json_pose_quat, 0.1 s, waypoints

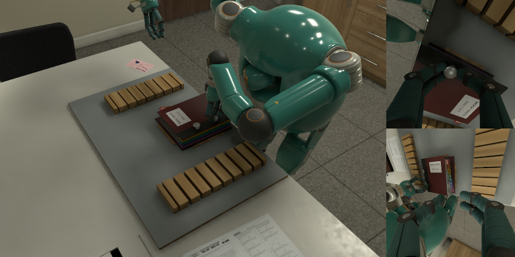R 280 -412 295, 5 50 -87, -11 -86 -50, 35, tips 0 -27 145, 12 25 146, -12 26 146. L 278 -84 96, 0 -1 -100, 95 31 0, 18, tips 0 20 145, 12 -15 146, -12 -16 147. Base. Camera 983 644 947, -47 -57 -67, -77 64 0
{"right": {"position": [0.280, -0.412, 0.295], "rotation": [0.259, -0.964, 0.058, -0.010], "gripper": 0.035, "thumb": [0.000, -0.027, 0.145], "index": [0.012, 0.025, 0.146], "middle": [-0.012, 0.026, 0.146]}, "left": {"position": [0.278, -0.084, 0.096], "rotation": [0.002, 0.589, 0.808, -0.004], "gripper": 0.018, "thumb": [0.000, 0.020, 0.145], "index": [0.012, -0.015, 0.146], "middle": [-0.012, -0.016, 0.147]}, "base": [0.000, 0.000, 0.000]}

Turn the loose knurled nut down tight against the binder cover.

{"right": {"position": [0.279, -0.411, 0.295], "rotation": [0.255, -0.965, 0.054, -0.010], "gripper": 0.036}, "left": {"position": [0.279, -0.083, 0.096], "rotation": [0.002, 0.632, 0.775, -0.005], "gripper": 0.002, "thumb": [0.000, -0.002, 0.136], "index": [0.012, 0.002, 0.139], "middle": [-0.012, -0.002, 0.141]}, "base": [-0.001, 0.000, 0.000]}
